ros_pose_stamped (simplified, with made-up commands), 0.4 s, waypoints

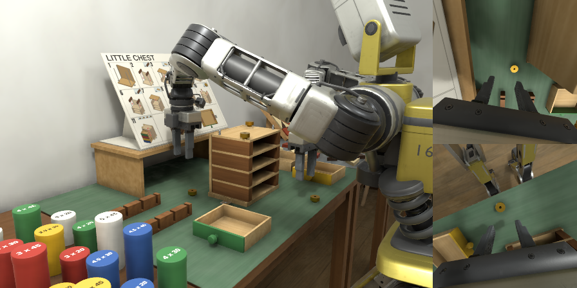R 234 -66 74, 0 0 -100, 15 99 0, 44. L 529 102 122, 0 0 -100, -98 18 0, 44. Base. Camera -141 825 383, 59 -77 -23, -79 -61 0
right_pose: {position: {x: 0.2339, y: -0.0662, z: 0.0738}, orientation: {x: -0.075, y: -0.997, z: 0.001, w: 0.001}}
right_gripper: {position: 0.0437}
left_pose: {position: {x: 0.5295, y: 0.1015, z: 0.1222}, orientation: {x: 0.640, y: -0.768, z: -0.002, w: 0.000}}
left_gripper: {position: 0.0443}
base: {forward: 0.0000, left: 0.0000, turn_left: 0.000}

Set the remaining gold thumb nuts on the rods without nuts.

right_pose: {position: {x: 0.2326, y: -0.0665, z: 0.0707}, orientation: {x: -0.069, y: -0.998, z: 0.001, w: 0.001}}
left_pose: {position: {x: 0.5302, y: 0.1021, z: 0.1212}, orientation: {x: 0.649, y: -0.761, z: -0.002, w: -0.002}}
